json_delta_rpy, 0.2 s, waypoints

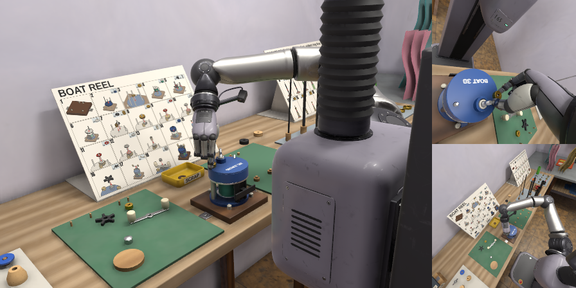R 399 -91 110, 0 0 -100, -65 76 0, 7, tips 12 25 105, 13 52 106, 6 37 62, -8 34 55. Base. Camera -158 409 429, 69 -64 -35, -69 -72 -5

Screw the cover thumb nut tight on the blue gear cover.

{"arm": {"position": {"x": 0.2, "y": -0.1, "z": 0.4}, "grip": 0.00, "thumb": {"thumb_x": 1.0, "thumb_y": 15.1, "thumb_z": -5.0}, "index": {"index_x": 1.8, "index_y": -15.3, "index_z": -6.1}, "middle": {"middle_x": 0.0, "middle_y": 0.0, "middle_z": -3.0}, "ring": {"ring_x": 0.0, "ring_y": 0.0, "ring_z": -2.0}}, "base": {"forward": 0.0, "left": -0.1, "turn_left": 0.0}}
